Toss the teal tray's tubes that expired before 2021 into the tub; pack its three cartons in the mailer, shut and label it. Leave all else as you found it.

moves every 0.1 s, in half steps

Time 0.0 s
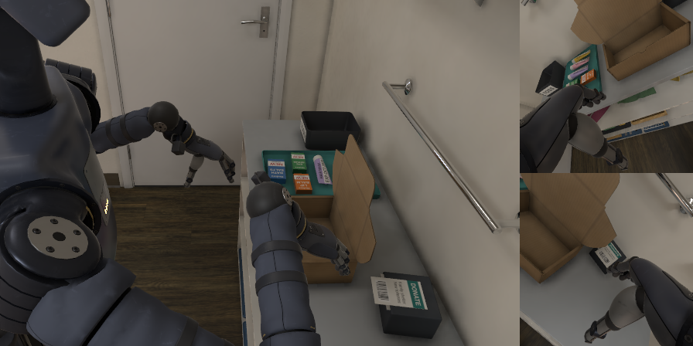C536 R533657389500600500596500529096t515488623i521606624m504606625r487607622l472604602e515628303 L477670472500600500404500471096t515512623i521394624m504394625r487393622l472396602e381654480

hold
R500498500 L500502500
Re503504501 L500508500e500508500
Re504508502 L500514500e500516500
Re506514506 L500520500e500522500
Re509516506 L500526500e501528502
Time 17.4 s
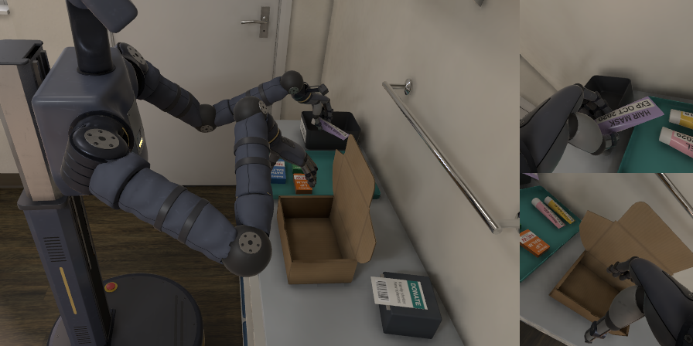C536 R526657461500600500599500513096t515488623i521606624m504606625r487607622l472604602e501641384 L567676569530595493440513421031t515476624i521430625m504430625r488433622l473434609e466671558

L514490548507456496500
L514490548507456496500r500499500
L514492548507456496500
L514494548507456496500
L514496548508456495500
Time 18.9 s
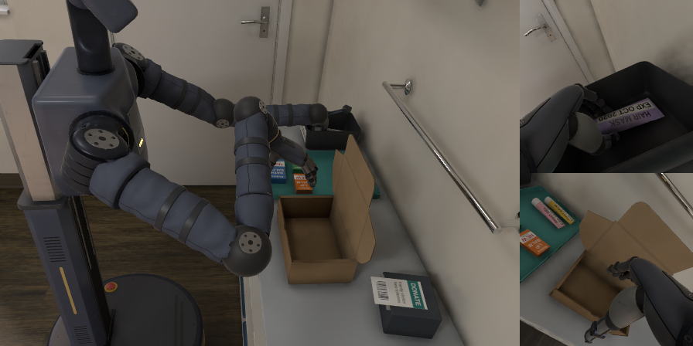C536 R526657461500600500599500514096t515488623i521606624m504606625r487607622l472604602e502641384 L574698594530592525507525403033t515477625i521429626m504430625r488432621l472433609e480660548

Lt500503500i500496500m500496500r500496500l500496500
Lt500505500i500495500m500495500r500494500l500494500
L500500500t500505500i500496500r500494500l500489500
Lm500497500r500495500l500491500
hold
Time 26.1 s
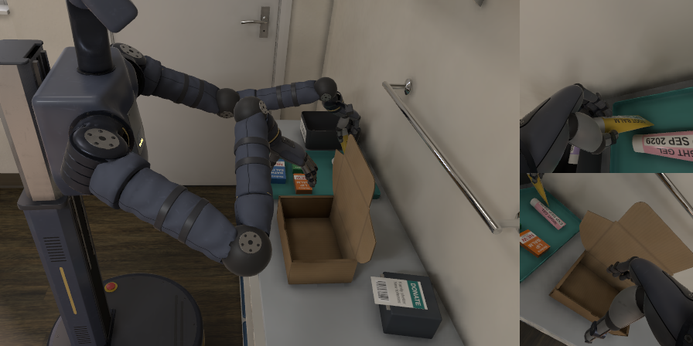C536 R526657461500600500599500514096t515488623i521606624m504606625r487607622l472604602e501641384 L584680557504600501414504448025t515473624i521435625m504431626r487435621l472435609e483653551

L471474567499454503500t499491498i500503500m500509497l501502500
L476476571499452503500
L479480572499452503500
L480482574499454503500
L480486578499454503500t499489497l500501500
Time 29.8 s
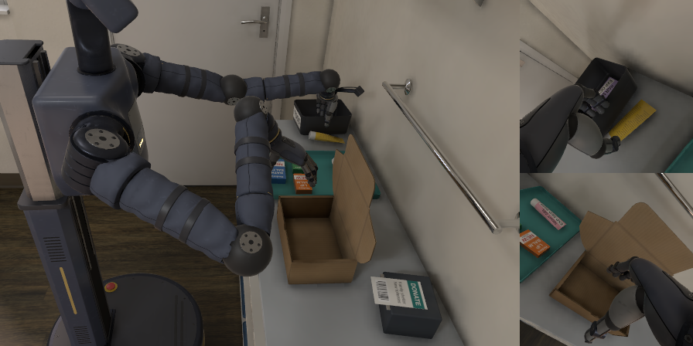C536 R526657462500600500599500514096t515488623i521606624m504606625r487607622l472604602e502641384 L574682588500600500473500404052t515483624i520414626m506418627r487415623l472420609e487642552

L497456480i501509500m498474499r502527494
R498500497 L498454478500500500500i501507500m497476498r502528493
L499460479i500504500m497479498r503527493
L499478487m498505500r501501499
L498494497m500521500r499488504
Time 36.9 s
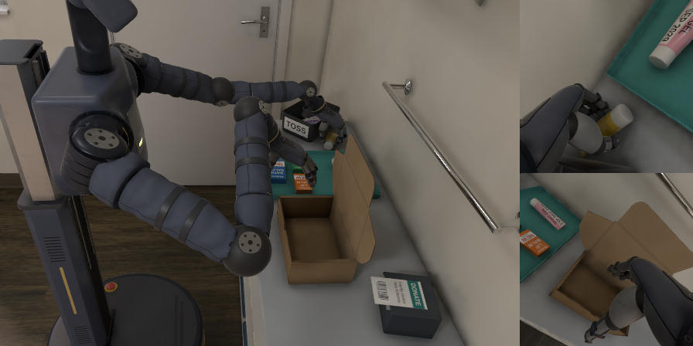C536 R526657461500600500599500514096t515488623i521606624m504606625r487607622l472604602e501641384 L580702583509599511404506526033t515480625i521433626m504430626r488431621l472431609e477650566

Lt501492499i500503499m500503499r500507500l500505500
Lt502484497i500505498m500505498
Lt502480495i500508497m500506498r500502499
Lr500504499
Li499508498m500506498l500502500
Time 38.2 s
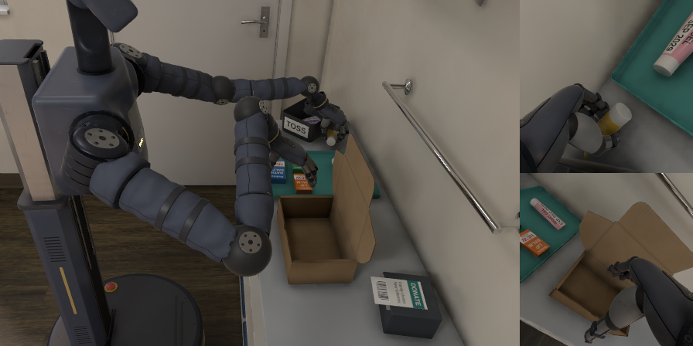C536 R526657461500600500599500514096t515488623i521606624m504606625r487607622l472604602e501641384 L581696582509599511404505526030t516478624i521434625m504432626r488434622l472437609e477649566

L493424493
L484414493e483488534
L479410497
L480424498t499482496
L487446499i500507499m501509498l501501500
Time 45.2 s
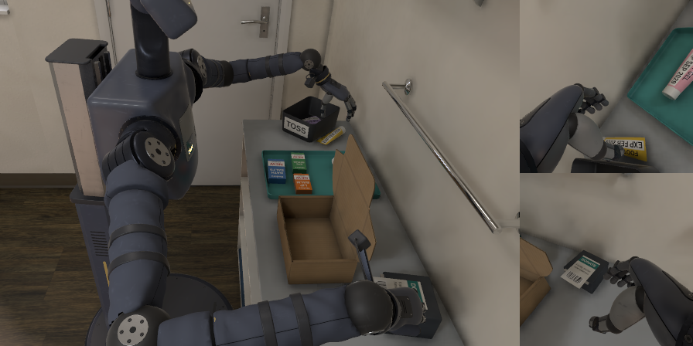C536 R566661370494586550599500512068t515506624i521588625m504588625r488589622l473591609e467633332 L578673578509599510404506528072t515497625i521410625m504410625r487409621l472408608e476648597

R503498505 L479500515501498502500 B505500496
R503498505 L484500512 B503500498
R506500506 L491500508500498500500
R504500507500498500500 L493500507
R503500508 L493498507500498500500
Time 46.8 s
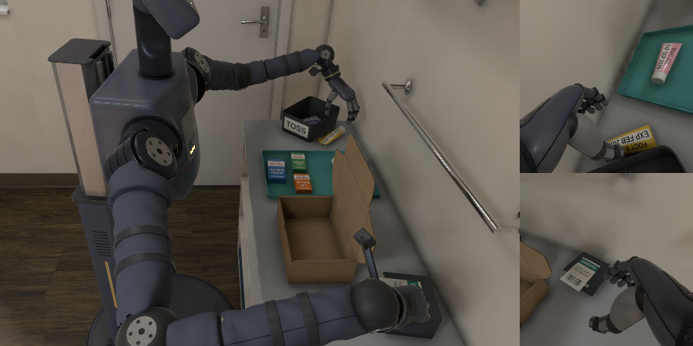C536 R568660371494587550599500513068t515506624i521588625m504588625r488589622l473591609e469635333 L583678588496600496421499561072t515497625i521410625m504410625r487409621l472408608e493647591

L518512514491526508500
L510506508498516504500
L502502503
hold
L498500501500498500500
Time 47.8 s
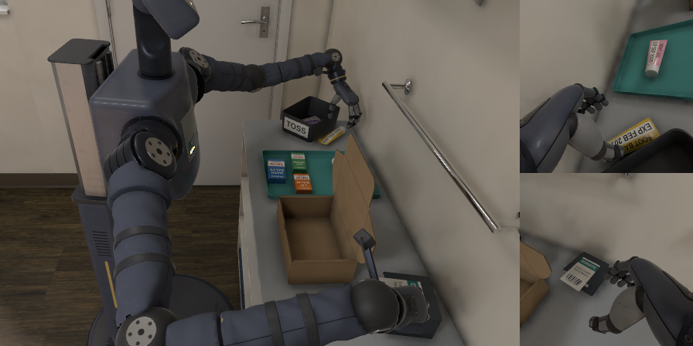C536 R568660371494586550599500513068t515506624i521588625m504588625r488589622l473591609e469635333 L586685591492599493429499570072t515497625i521410625m504410625r487409621l472408608e503646585

L505564511
L505558511
L500550512
L499544510
L496536509
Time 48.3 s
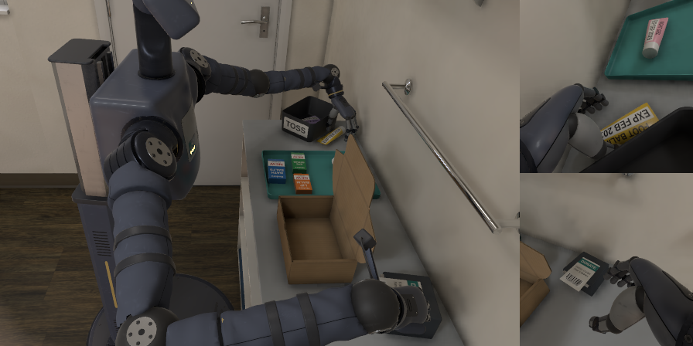C536 R568660371494586550599500513068t515506624i521588625m504588625r488589622l473591609e469635333 L587700593492599493429499570071t515496625i521410625m504410625r487409621l472408608e506648581

L499522506t500502499
hold
hold
Lt500496500i500505500m500504500r500504500l500507501
Lt500494500i500506500m500505500r500505500l500508501
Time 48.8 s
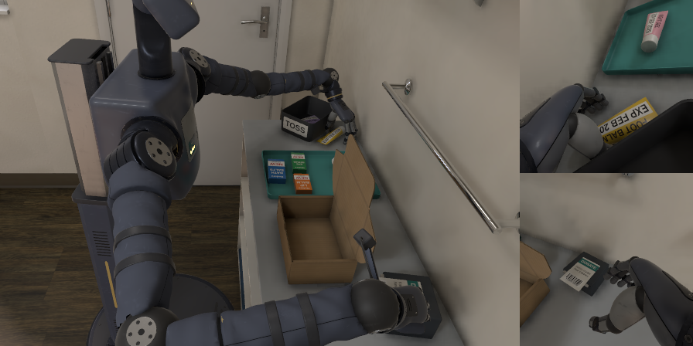C536 R568660371494586550599500513068t515506624i521588625m504588625r488589622l473591609e469635333 L587703594492599493429499570070t515496624i521411625m504410625r487410621l472409609e507649581

Lt500494500i500506500m500505500r500505500l500507501
Lt500495500i500505500m500505500r500505500l500505500
Lt500495500i500505500m500505500r500505500l500505500
Lt500495500i500505500m500505500r500505500l500504500
Lt500495500i500505500m500505500r500505500l500505500
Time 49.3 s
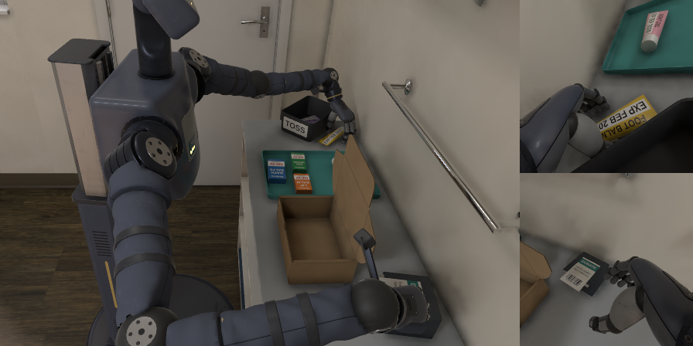C536 R568660371494586550599500514068t515506624i521588625m504588625r488589622l473591609e469635333 L587703594492599493429499570054t515488624i521420625m504418625r487418621l472420609e507649581

Lt500496500i500505500m500505500r500505500l500505500
Lt500496500i500505500m500505500r500505500
Lt500496500i500505500m500505500r500505500l500505500
Lt500496500i500505500m500505500r500505500l500505500
Lt500496500i500505500m500505500r500505500l500505500
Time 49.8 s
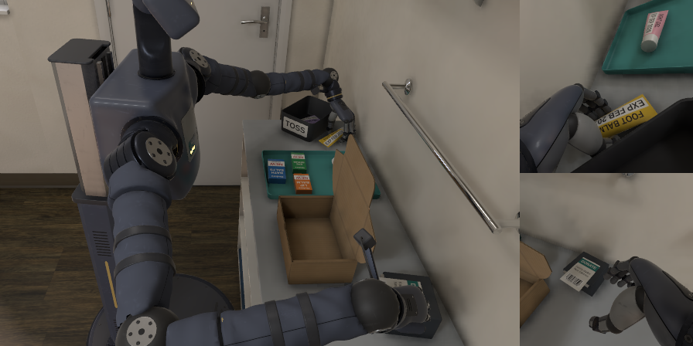C536 R568660371494586550599500514068t515506624i521588625m504588625r488589622l473591609e469635333 L587703594492599493429499570040t515482624i521428625m504426625r487426622l472428609e507649581

Lt500496500i500505500m500505500r500505500l500505500
Lt500501500i500505500m500505500r500505500l500505500
Li500499500m500505500r500505500l500505500
Li500499500m500505500r500505500l500505500
Lm500505500r500505500l500505500
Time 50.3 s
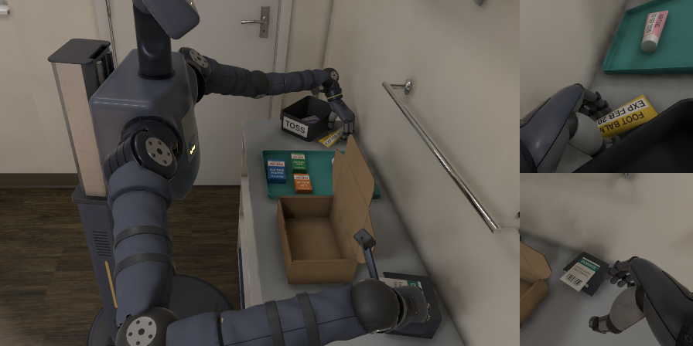C536 R568660371494586550599500513068t515506624i521588625m504588625r488589622l473591609e469635333 L587703594492599493429499570036t515483624i521430626m504433625r487434622l472435609e507649581

Lt500493499i500504499m500500499l501500500
Lt501483497i500509498m500501499l500498500
Lt501475495i500513497m500503498r500503499
Lm500506498l500499500
Lt501477495i499514497m500507498r501504499l500501500
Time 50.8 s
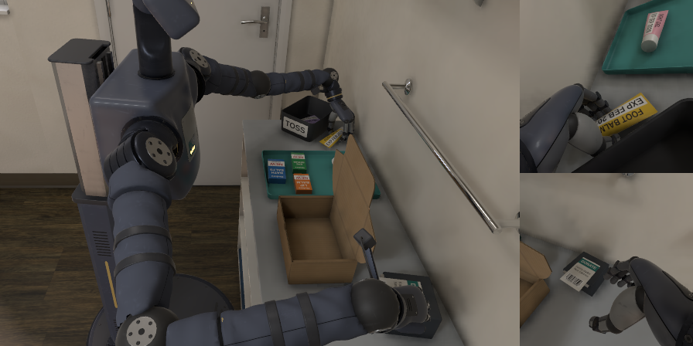C536 R568660371494586550599500513068t515506624i521588625m504588625r488589622l473591609e469635333 L587703594492599493429499570032t516479624i521431625m504433625r487436622l472435609e507649581

Lt501477494i499515496
Lt501476494m501507498
Lt500475493r500504499
L499496498i500515496
L500480496
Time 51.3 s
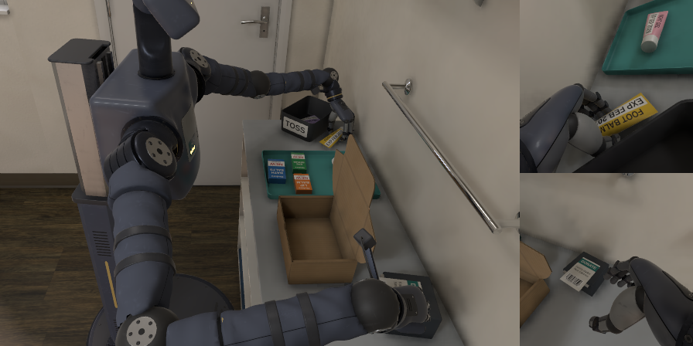C536 R568660371494586550599500513068t515506624i521588625m504588625r488589622l473591609e469635333 L587702594492599493429499570032t516479624i521431625m504434625r487436622l472436609e507649581

L501460494
L500452493
L500456493
L500474496
hold
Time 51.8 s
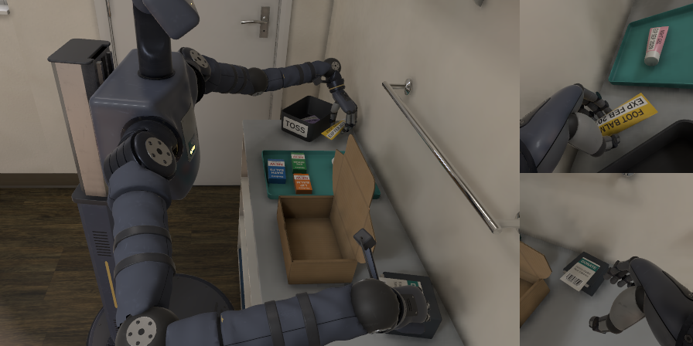C536 R568660371494586550599500513068t515506624i521588625m504588625r488589622l473591609e469635333 L587693592492599494429499570032t516479624i521431625m504434625r487436622l472436609e505647583

L500500500
hold
L500494500
L500472500
L500448500
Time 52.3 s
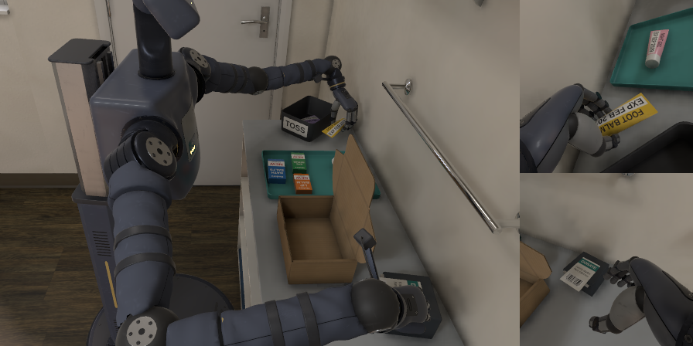C536 R568660371493586550599500513068t515506624i521588625m504588625r488589622l473591609e469635333 L587689592492599493429499570032t516479624i521431625m504434625r487436622l472436609e505647584

L498424501
L493414507
L472432527502498496500
L450460548504494495500
L435482562504492495500e426492548
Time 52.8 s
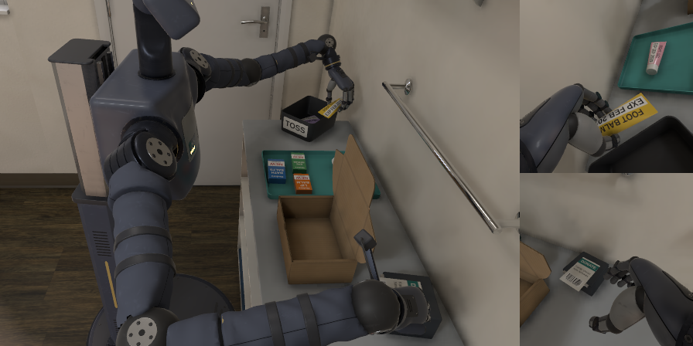C536 R568661371493586550599500514068t515506624i521588625m504588625r488589622l473591609e469635333 L580673600495600496427499568032t516479624i521431625m504434625r487436622l472436609e499642590

L431494567506492494500t499475493r501505498
L433502566506492494500
L440512559504494495500
L459532540502496496500
L478550521
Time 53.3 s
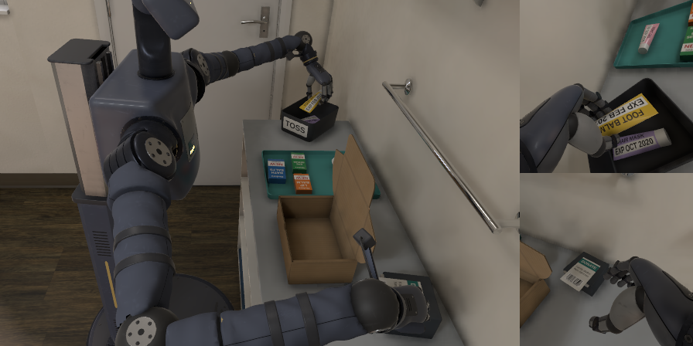C536 R568660371494586550599500514068t515506624i521588625m504588625r488589622l473591609e469635333 L565677614500600499423500564032t515479624i521432625m504434625r488436622l472436609e480640599

L491562508
L498564501
L499558498
L500550500502500499500t499481495i500511497m500505498r500503499
L500530500t500493499i500504499m500502499r500501500
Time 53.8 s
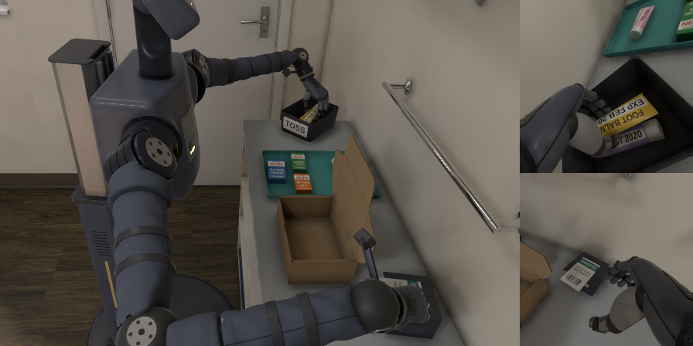C536 R568660371494586550599500513068t515506624i521588625m504588625r488589622l473591609e469635333 L564693615500600500423500564032t515480624i521432625m504434625r488436622l472436609e479646597

Lt500501500i500499500m500499500r500499500l500499500
Lt500502500i500498500m500498500r500498500l500497500
Lt500502500i500496500m500496500r500497500l500496500
Lt500503500i500496500m500496500r500496500l500495500
Lt500505500i500493500m500491500r500489500l500487500
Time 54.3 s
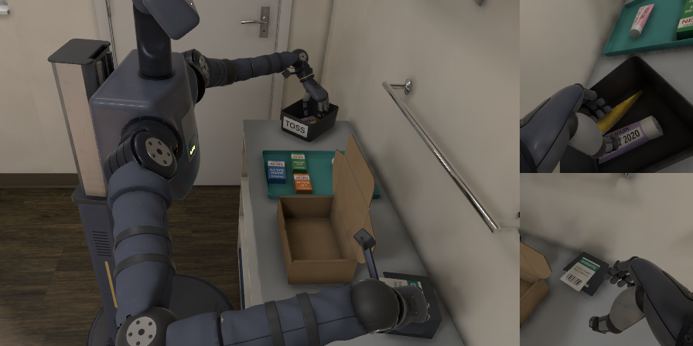C536 R568660371494586550599500513068t515506624i521588625m504588625r488589622l473591609e469635333 L564693615500600500423500564041t515483624i521427626m504429625r488432622l472431609e479647597

Lt500502500r500489500l500487500
hold
hold
Lt500499500
hold
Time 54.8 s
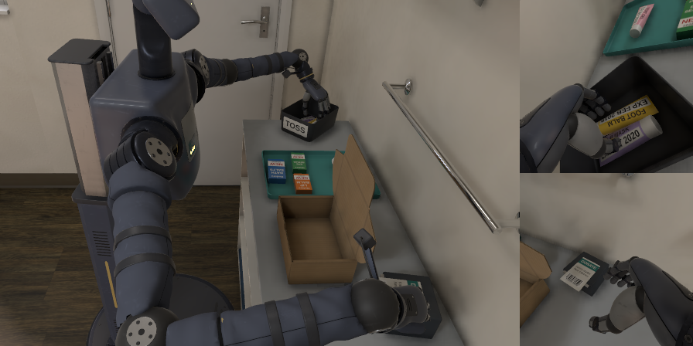C536 R568660371494586550599500513068t515506624i521588625m504588625r488589622l473591609e469635333 L564693615500600500423500564047t515485624i521422625m504423625r488422622l472419609e479647597

hold
hold
L500474500
L503446498502500499500t500495500i500504500m500504500r500504500l500504500
L523430488507500493500i500505500m500505500r500505500
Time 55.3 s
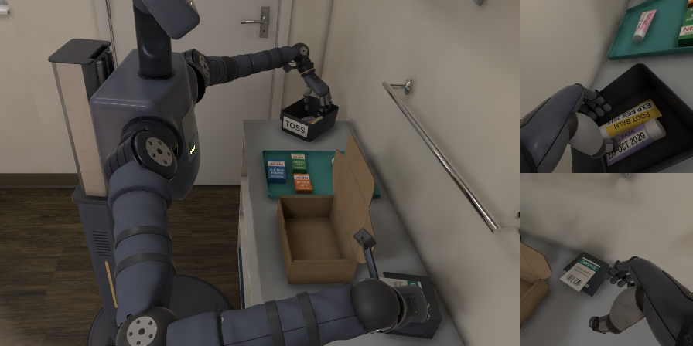C536 R568660371494586550599500514068t515506624i521588625m504588625r488589622l473591609e469635333 L565685615501600501423500564043t515482624i521424626m504424625r488424622l472421609e478644598

L545436477516500488500t500495500i500505500m500505500r500505500l500504500
L561464469522498482500i500502500m500501500r500503500l500504500
L566496466523500481500t501488498i499506499m500503499
L546528476517500485500t500497500i500503500m500501500
L522546491509500492500t501489497i500507498m500504499
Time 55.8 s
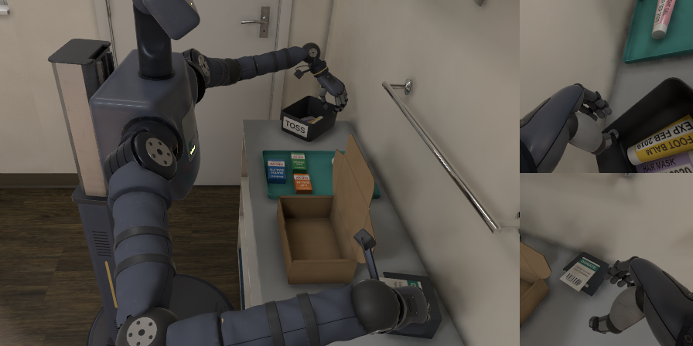C536 R568661371493586550599500513068t515506624i521588625m504588625r488589622l473591609e469635333 L580682608515597518423500563029t516473624i521431625m504429625r488428622l472426609e481646597

L506554499t499505501i500498501m500500501
L500550500
L497530499i500496501
L499510498
hold
Lt500495500i500505500m500505500r500505500l500504500
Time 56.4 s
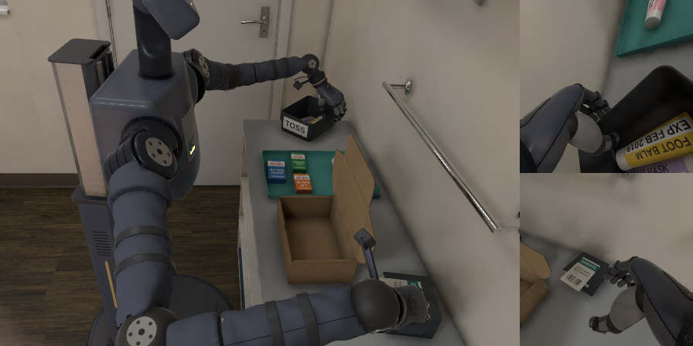C536 R568660371494586550599500513068t515506624i521588625m504588625r488589622l473591609e469635333 L580691608515597519423500564034t515477625i521429625m504429626r488428622l472426609e481650595

Lt500494500m500506500l500505500
Lt500494500i500506500m500506500r500506500l501505500
Lt500495500i500506500m500506500r500505500l501506500
Lt500495500i500506500m500506500r500505500l500506500
Lt500496500i500506500m500506500r500506500l500505500
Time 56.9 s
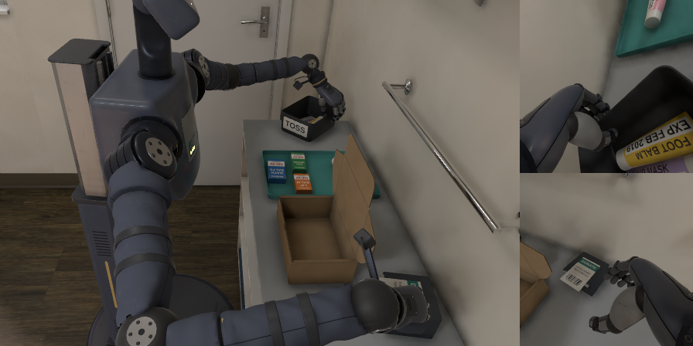C536 R568660371494586550599500513068t515506624i521588625m504588625r488589622l473591609e469635333 L580691608515597519423500564017t515469625i521438626m504438626r488436622l473435609e481650595

Lt500495500i500506500m500506500r500506500l500505500
Lt500495500i500506500m500506500r500506500l500506500
Lt500495500i500506500m500506500r500506500l500506500
Lt500495500i500507500m500506500r500506500l500506500
Lt500495500m500501499r500506500l500505500
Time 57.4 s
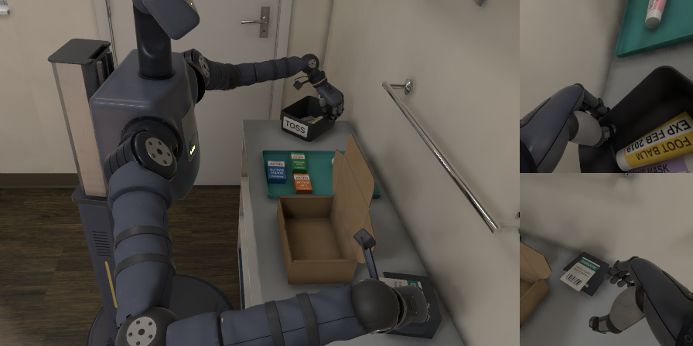C536 R568660371494586550599500513068t515506624i521588625m504588625r488589622l473591609e469635333 L580690608515597519423500564002t515462625i521446626m504446627r488445622l472443609e481650595

Lt500495500i500501499
Lt501493498i499506498m500504498r500502499l500506500
Lt502483493i499511496m500508498r500504498
Lt503474487i498517493m500510496r501506497l501503499
L499500498t504471486i498516493r501505498l502504499
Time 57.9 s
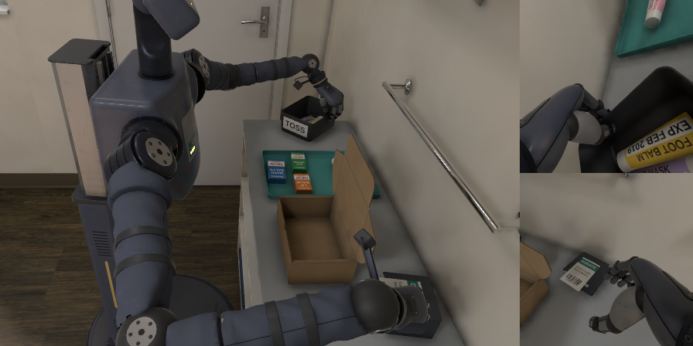C536 R568660371494586550599500513068t515506624i521588625m504588625r488589622l473591609e469635333 L580691608515597519423500564000t515461625i520449626m504448626r487448622l471449610e481650595

L503500486499510498500t504470486i499517493m501509496
L510498470499522498500l502502499
L512498459498528501500i502516493m501508496l502502499
L511500458500528500500i496515493m501507497r500502499l500501499
L511500458500528500500
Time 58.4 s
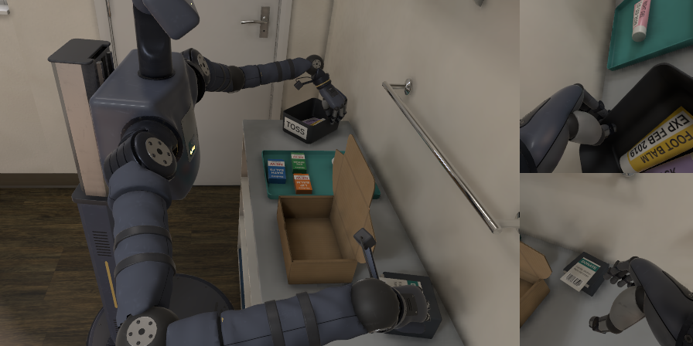C536 R568660371493586550599500514068t515506624i521588625m504588625r488589622l473591609e469635333 L582690601519597516436500577000t516462625i523449626m503450625r488450621l473451609e485651593

L510500459500530500500
R499500498 L508500460500530500500t500470486m501505497
L508500460498530501500
L508500460498530501500
R501500502 L504500462500530500500t499469485i492516492l501500500
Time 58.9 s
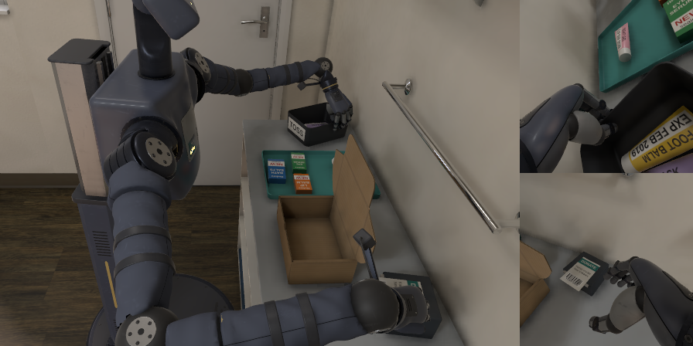C536 R568660371494586550599500513068t515506624i521588625m504588625r488589622l473591609e469635333 L585690590522597510460500592000t518462625i527450626m505450625r488450621l472451609e493652589

L503500463500532500500
L504500465498532501500
L505500466498530501500
L503498467500526500500
L502498480500516500500
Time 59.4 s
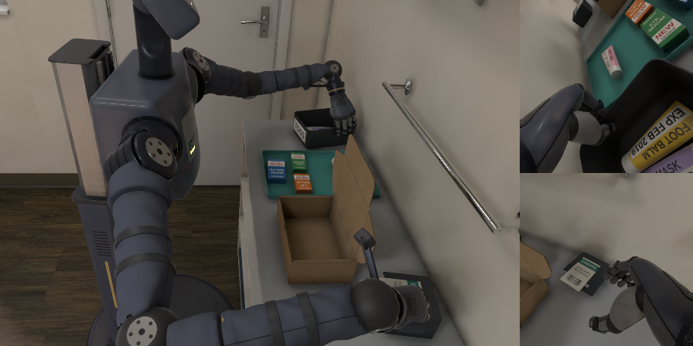C536 R568660371494586550599500513068t515506624i521588625m504588625r488589622l473591609e469635333 L586691580524597503487500599000t516460624i521448626m504449626r488450621l473451609e500652585

L500498493500506500500
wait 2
Lt500478490i499515494m500505497r500501500
Lt500492497i500505498m500502499r500501500
Lt500501500i500499500m500499500r500499500l500499500
Lt500502500i499498500m500498500r500498500l500498500
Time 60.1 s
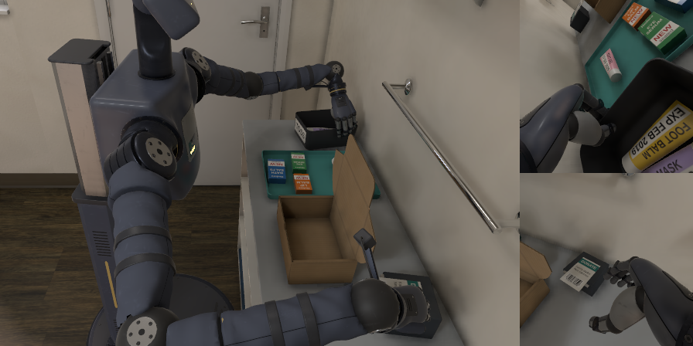C536 R568660371494586550599500513068t515506624i521588625m504588625r488589622l473591609e469635333 L586690579524597502490500600000t516462624i522446626m504448626r487450621l473451609e501652584

Lt500503500i499497500m500497500r500496500l500496500
Lt500504500i499496500m500496500r500495500l500495500
Lt499511500i500486500m500487500r500486500l499484501
Lt499516500i500483500m500482500r500482500l499480501
Lt499512500i500487499l499486501
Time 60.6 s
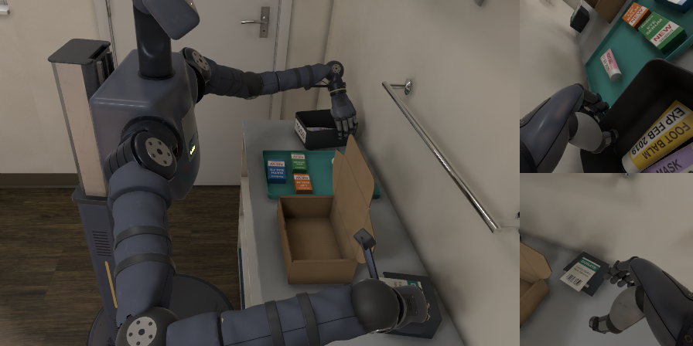C536 R568660371494586550599500513068t515506624i521588625m504588625r488589622l473591609e469635333 L586690579524597502490500600029t515475625i521431626m504432626r487433621l472432610e501652584

Li500494499r500491500l501491500
Ll500495499
hold
Lm500500499
hold
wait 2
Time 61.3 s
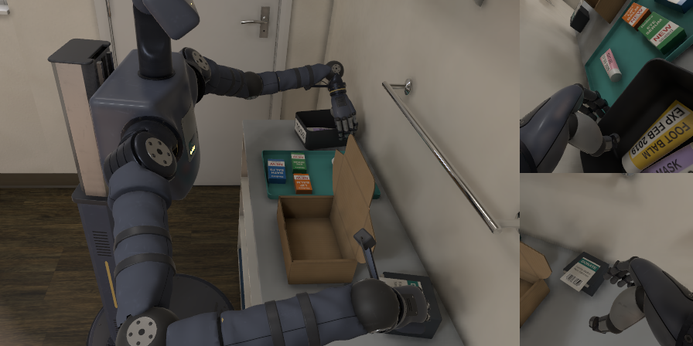C536 R568660371494586550599500513068t515506624i521588625m504588625r488589622l473591609e469635333 L586690579524597502490500600036t515479624i521427625m504428625r487427621l472425609e501652584

L500496500
L500478500
L500456500
L499438498500498500500
L499434494498492501500t500504500i500496500m500496500r500496500l500496500
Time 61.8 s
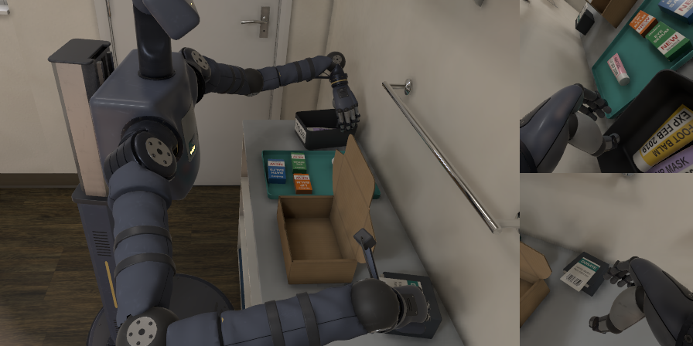C536 R568660371494586550599500513068t515506624i521588625m504588625r488589622l473591609e469635333 L586680579524597503489500599037t515479624i521427625m504428625r487427621l472425609e501649585

L495450477497478507500t500512500i500488500m500488500r500488500l501490500e485490514
L493470459495462510500
L491486451493452511500l501495500
L491494451491450513500l500497500
L491496451491450513500
